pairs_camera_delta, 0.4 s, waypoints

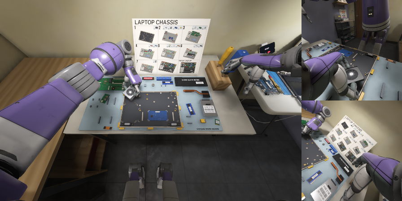R 334 -80 399, 0 50 86, -33 -82 47, 96, tips 15 -12 123, 21 106 124, 4 106 125, -13 107 122. L -115 -43 561, -28 76 59, -79 -53 30, 31, tips 16 -16 108, 16 -78 109, 6 -45 63, -10 -43 56. Base. Head 0 60. Camera 511, 0 -50 -87

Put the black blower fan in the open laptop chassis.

R: position x=+1 y=+0 z=+0 thumb thumb_x=+0 thumb_y=+0 thumb_z=+0 index index_x=+0 index_y=+0 index_z=+0 middle middle_x=+0 middle_y=+0 middle_z=+0 ring ring_x=+0 ring_y=+0 ring_z=+0 | L: position x=-1 y=+14 z=-5 rotation rx=-1.8 ry=+6.6 rz=+12.5 grip=-15 thumb thumb_x=+0 thumb_y=-7 thumb_z=-1 index index_x=+1 index_y=+8 index_z=-2 middle middle_x=+0 middle_y=+0 middle_z=+0 ring ring_x=+0 ring_y=+0 ring_z=+0 | base forward=+0 left=+0 turn_left=+0.0 | head pan=-0.1 tilt=+0.0
